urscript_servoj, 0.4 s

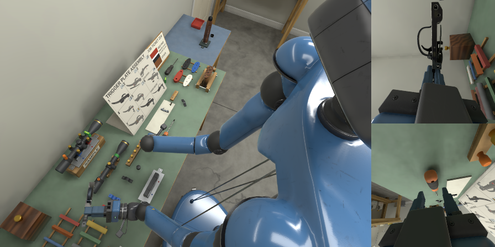R joints -16 9 67 -36 -90 -68, 455 -244 64, -2 -62 -79, 100 -2 0, 46. L joints -15 0 57 -130 -58 33, 548 241 169, 88 44 16, 1 32 -95, 7. Torso joints 840. Base. Camera 219 300 1150, 12 -54 -84, -92 -38 12
servoj([-0.2822, 0.1613, 1.1695, -0.6293, -1.5668, -1.1860]) # right
rq_move(131) # right
servoj([-0.2621, -0.0028, 0.9867, -2.2644, -1.0130, 0.5756]) # left
rq_move(235) # left
set_torso([0.840])
set_base([0.000, 0.000, 0.0000])

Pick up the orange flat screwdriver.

servoj([-0.2838, 0.1609, 1.1688, -0.6307, -1.5661, -1.1854]) # right
servoj([-0.2663, -0.0027, 0.9916, -2.2592, -1.0142, 0.5719]) # left
rq_move(255) # left
set_base([0.000, 0.000, 0.0002])
